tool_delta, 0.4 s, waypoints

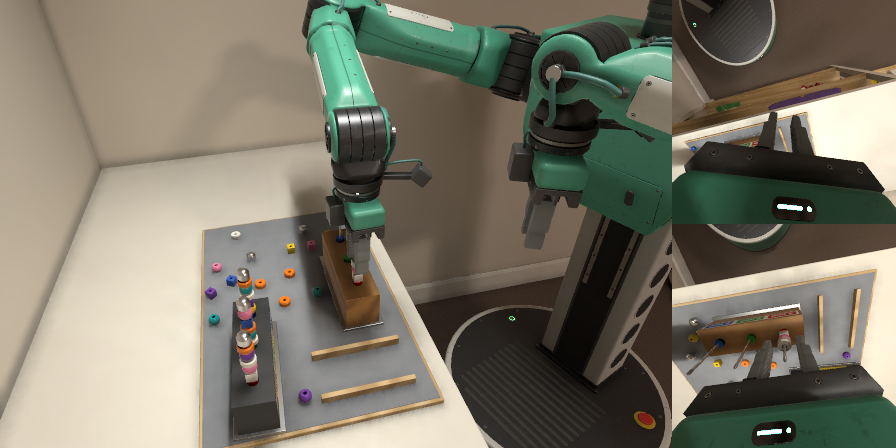R 20 459 563, -1 100 -1, 24 0 -97, 34. L 238 347 469, -1 100 0, -22 0 -98, 20. Camera 587, -2 57 82, 100 3 0

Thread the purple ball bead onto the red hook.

R498502444500500500500 L500500500500500500500
